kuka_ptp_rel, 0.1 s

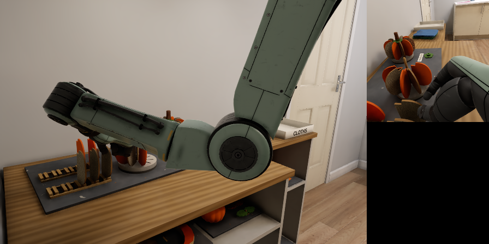R joints -38 9 96 -52 -102 137, 572 132 129, 64 -6 -76, -13 -99 -3, 4, tips 20 39 149, 21 73 150, 8 52 89, -13 49 80. Torso joints 729. Base. Camera -109 386 386, 77 -59 -24, -60 -80 2

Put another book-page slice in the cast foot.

PTP_REL {A1 0.27, A2 0.29, A3 -0.98, A4 0.13, A5 0.64, A6 0.40}
GRIP(3.5)
SET_thumb({thumb_x -0.1, thumb_y 1.5, thumb_z 0.0})
SET_index({index_x 0.0, index_y -1.0, index_z 0.0})
